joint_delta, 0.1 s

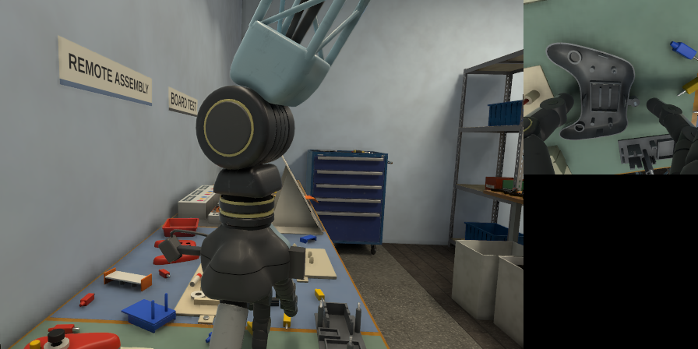R joints -22 58 -29 105 49 31 81, 691 -15 834, -2 -2 -100, -50 -86 3, 101, tips 0 -64 176, 30 125 157, 0 61 178, -30 125 157. Torso joints 615. Camera 775 347 1103, -26 -96 -11, -97 26 3

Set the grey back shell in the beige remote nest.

R504505505499504494496501t500500500i500500500m500500500r500500500
